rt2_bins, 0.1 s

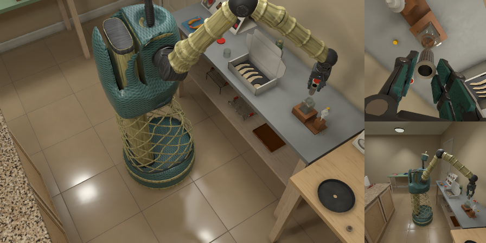R 694 -583 239, 16 15 -98, -68 73 0, 35. Base. Camera -401 -1418 1569, 24 55 -80, 91 -42 -2

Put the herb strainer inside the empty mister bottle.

0 127 126 123 128 128 131 189 128 128 128
